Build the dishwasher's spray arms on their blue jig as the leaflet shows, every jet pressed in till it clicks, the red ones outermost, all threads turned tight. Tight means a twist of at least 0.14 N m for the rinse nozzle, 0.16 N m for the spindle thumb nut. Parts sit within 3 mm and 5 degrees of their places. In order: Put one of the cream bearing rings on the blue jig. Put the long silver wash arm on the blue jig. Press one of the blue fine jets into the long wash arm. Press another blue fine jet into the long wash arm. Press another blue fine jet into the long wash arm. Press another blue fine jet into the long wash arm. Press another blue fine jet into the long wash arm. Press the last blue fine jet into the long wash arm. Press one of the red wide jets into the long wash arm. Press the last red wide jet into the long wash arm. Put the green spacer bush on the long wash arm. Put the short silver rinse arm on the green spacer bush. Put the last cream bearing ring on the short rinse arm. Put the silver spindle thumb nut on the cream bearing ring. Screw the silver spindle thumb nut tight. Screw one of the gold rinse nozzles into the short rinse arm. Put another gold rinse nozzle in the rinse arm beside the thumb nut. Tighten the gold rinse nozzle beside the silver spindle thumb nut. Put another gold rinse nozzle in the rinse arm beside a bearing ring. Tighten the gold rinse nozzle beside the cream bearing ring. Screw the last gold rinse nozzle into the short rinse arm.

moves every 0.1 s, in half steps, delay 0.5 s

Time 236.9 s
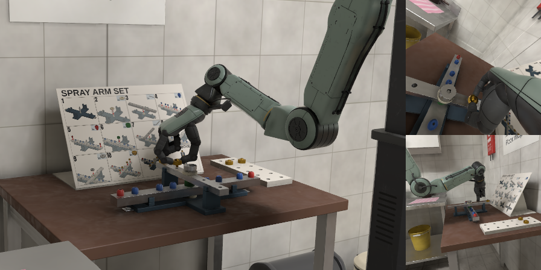C511 R484602658500600500404500473008t523537628i524575630m508554576r486551567e566563607

R502502499500506500500t503516493i503483491r500500501
R502502499500514500500t503517493
R502502499500524500500t503518493i503482491
R502502499500536500500r500501500
R502502499500550500500
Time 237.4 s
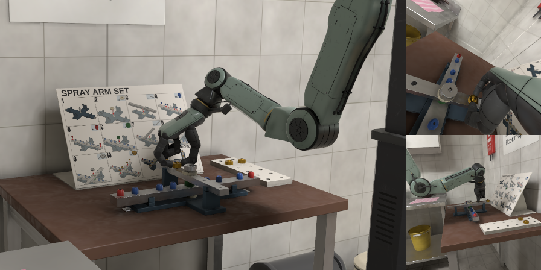C511 R484603658500600500404500473009t522537628i524575630m508554576r486551567e566563607

R502502499502560499500
R502502499502564499500
R502502499500562500500
R502502499500548500500
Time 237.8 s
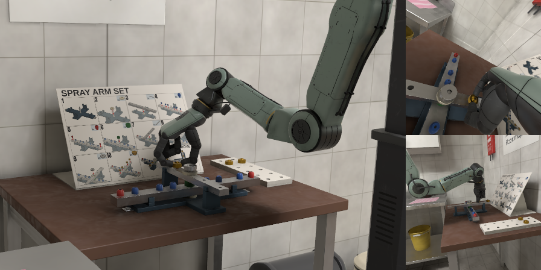C511 R484603658500600500401500483008t523537628i524575630m508554576r486551568e568564604

R501502497502530499500
R499502498502514499500
hold
hold
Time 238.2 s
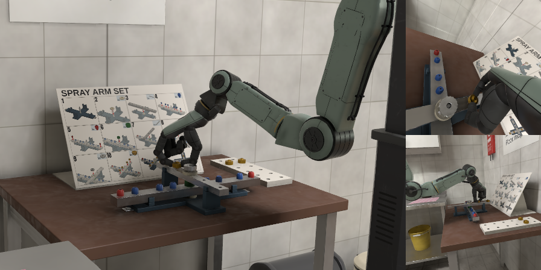C511 R485603658500600500403500525008t523537628i524575630m508554576r486552568e573567596

Rt502513494i503486493
R500502500500496500500t501505498i501495498
R499502498500484500500t500499500i499500500
R499500498499472498500i500501500
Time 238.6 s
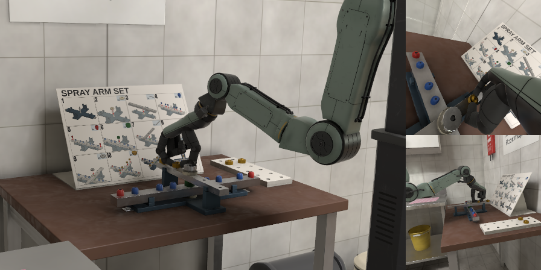C511 R485603658500600500413500548008t523537628i524575630m508554576r486552568e575568592

R498500501499466498500t500499500i500501500
R498498501500464500500t500499500
R498498501500464500500t500497500i500502499
R497498499498464501500t499496500
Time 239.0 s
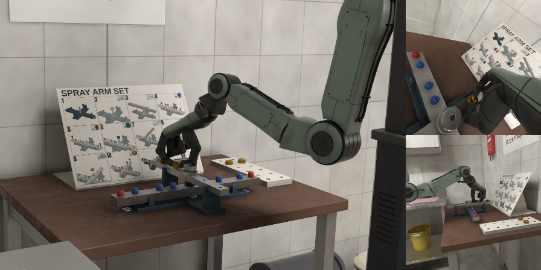C511 R485603658500600501411499546009t523537628i524575631m508554576r486552568e575568592

R500498500498466501500t500497500i500502500
R500498500500466500500t499500500i499502500m500499504r500498504
R498498501500464500500m500500507r500499506
R498496501500464500500m500500507r500499506
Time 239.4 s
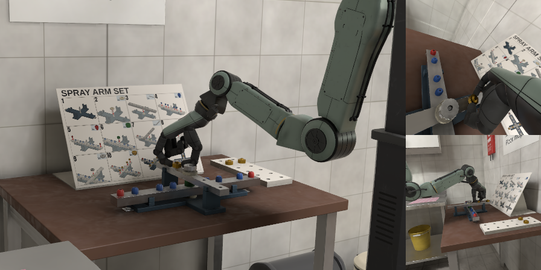C511 R485603658500600501402500522012t523535628i523577631m508554576r486552568e573567595

R497496499497466499500m500500507r500499506
R497498499497466499500m500499506r500498505
R500498500500464500500m500499505r500498504
R501498497500466500500m500500503r500499503
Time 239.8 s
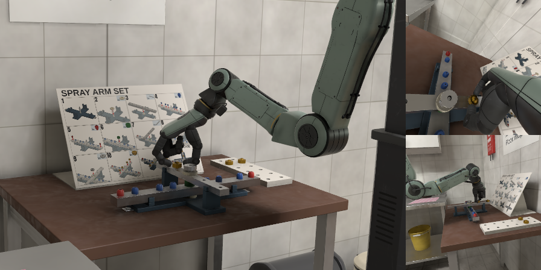C511 R485603658500600501400500495015t523532628i523580630m508553578r486551570e570566600

R505498488500480500500
R513500482
R526500493
R535500511
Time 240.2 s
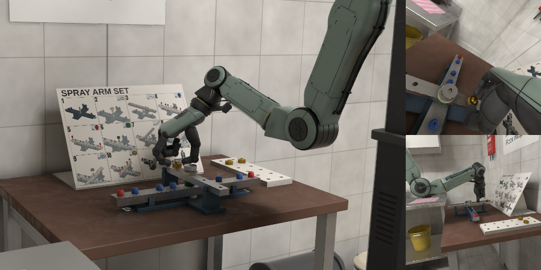C511 R484602658500600500405500468015t522533628i523580630m508552587r486549578e566563607

R516500514
R494502510i501496499
R484504513i501494499
R483502520i500495499
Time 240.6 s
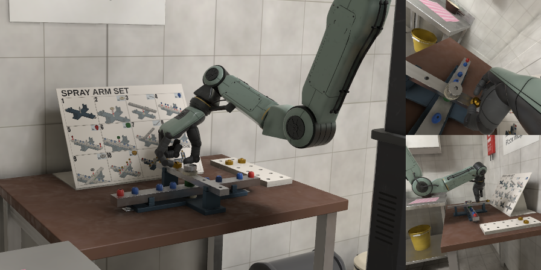C511 R486602655500600501410500456015t522533628i523580630m508552589r486548580e564562608

R491502525
R498502526i500495499
R507500526i501494499
R508502519
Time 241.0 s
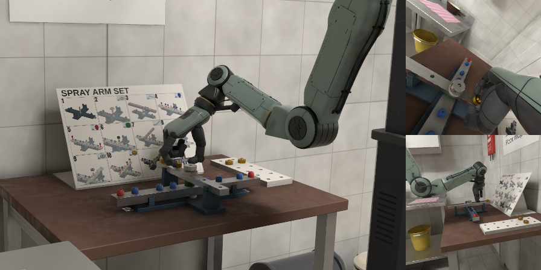C511 R488602656500600500410500456016t522533628i523582630m508553589r486548580e566563608

R475504495i501492498
R443504473i501491497
R459500474i500498499
R495500487500500500500i500503501
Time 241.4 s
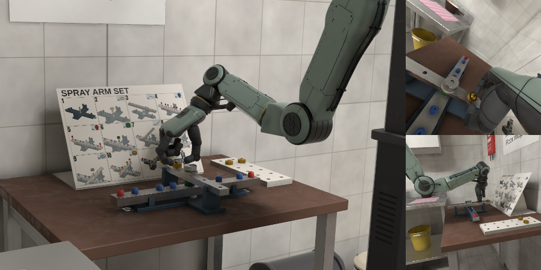C511 R486602661500600500410500456016t522533628i523583631m508553589r486548580e563561612

R515502485t503503499i499504501
R517500480
R512500471t507501499
R504502469
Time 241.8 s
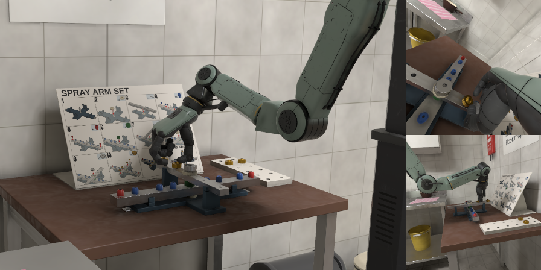C511 R480602660500600500410500457015t520530629i524576629m508553589r486548580e560560613

R491504471t507503497
R490504476
R521504500t501506496
R559504530t499504498
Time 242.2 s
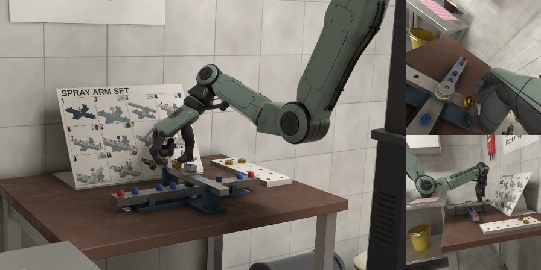C511 R482602658500600500410500456016t518531630i523580630m508553589r486548580e561561611

R544500529t497500500
R505498513t497498502
R485500515t497498502
R482500521i500495499
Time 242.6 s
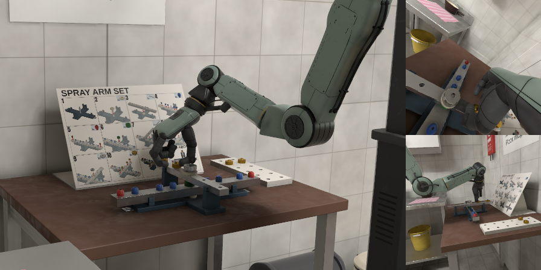C511 R482602653500600500410500456015t526533628i523580630m508553589r486548580e563562608

R489500526
R498500526i501495498
R508500523i501494498
R506500515i501493498
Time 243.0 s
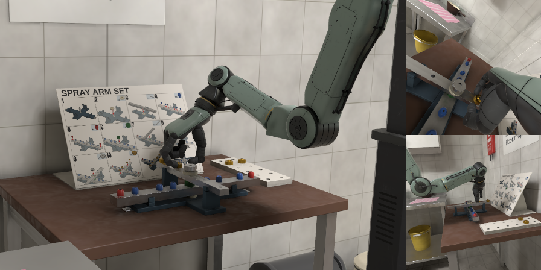C511 R489602656500600500410500456015t523534628i523583631m508553589r486548580e566563608

R473502492i501491497
R442502472i501490497
R460500476i500497499
R495500487i500503501
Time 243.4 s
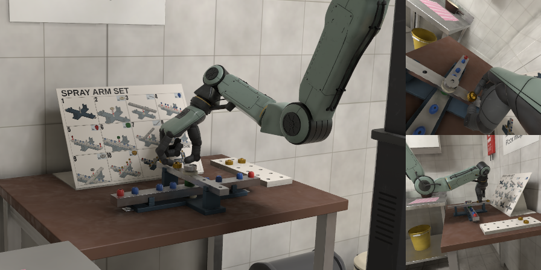C511 R486602661500600500410500456017t522533629i522584631m508553589r486548580e563561612

R513502486i499504501
R516502478t504502498
R510502472t506502499
R504502469t508502498
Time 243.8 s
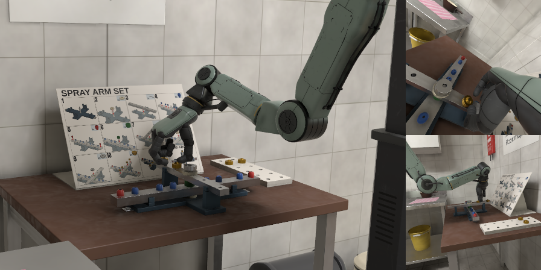C511 R480602659500600500410500457016t520529630i524576629m508553589r486548580e560560613

R493502470t507503497
R489504474t505504497
R521504500t501506496
R559502530t499504498
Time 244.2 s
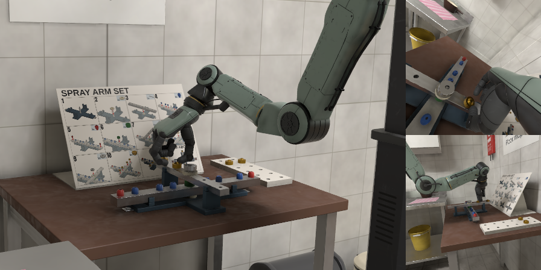C511 R482602658500600500410500456016t518531630i523579630m508553589r486548580e561561611

R544500529t498501500
R505500513t497498502
R487502514
R482502521t498498501i500496499
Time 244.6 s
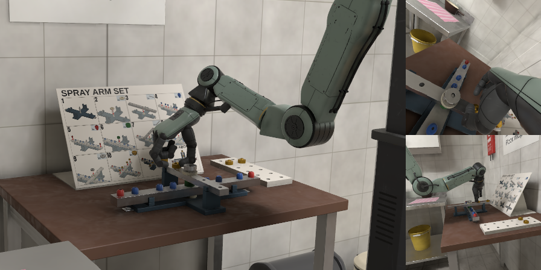C511 R482602653500600500410500456015t526532628i523580630m508553589r486548580e563562608

R487500527i500496499
R498500526i500495499
R508500523
R506500515i501493499
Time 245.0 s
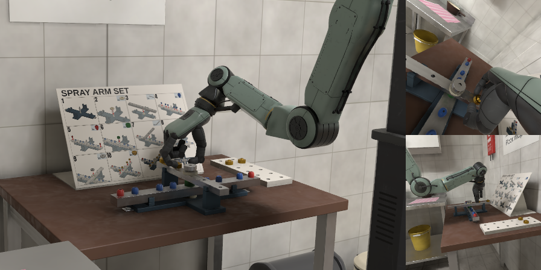C511 R489602656500600500410500456015t524534628i523583631m508553589r486548580e566563608

R473504492i501491498
R442504472
R460500476i500497499
R495498487i500502500
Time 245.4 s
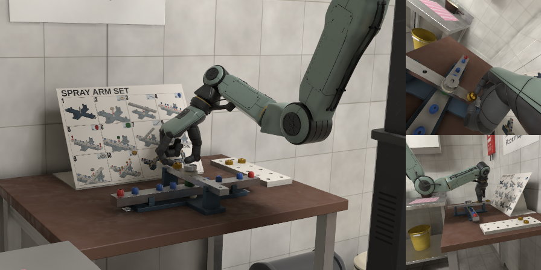C511 R486602661500600500410500456017t522532629i522584631m508553589r486548580e563561612

R512500485t503504499i500503501
R516500478t504503499i500503501
R511500474t506503498
R502502470t507504497
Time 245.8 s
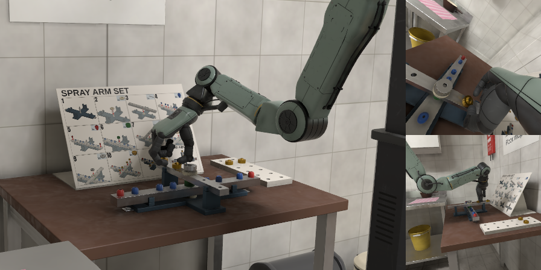C511 R480602659500600500410500457017t520529630i524576630m508553589r486548580e560560613

R491502471
R483504473
R481504481t501507496
R490502494t498505497
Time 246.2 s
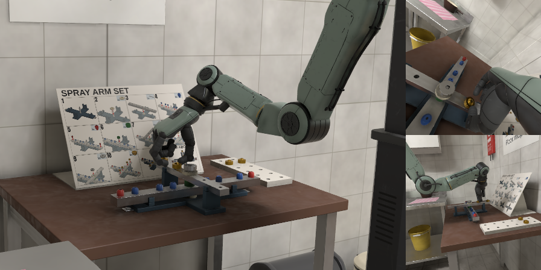C511 R482602658500600500410500456016t519531630i524579631m508553589r486548580e561561611

R499502503
Rt497502500
R507500505t496500501
R538502521t496498502
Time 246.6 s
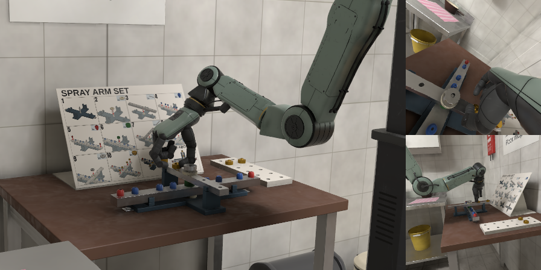C511 R481602652500600500410500456015t526532628i524580631m508553589r486548580e563562608

R566502535t496496502
R544502529t496495502
R502500512t499497501
R484502513t501499501
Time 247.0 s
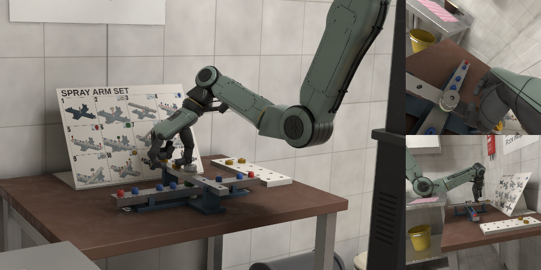C511 R481602652500600500410500456010t525537626i523580631m508553589r486548580e563562608

R481502519i499496499
R489502526t501500500i499496498
R498500526
R509500525
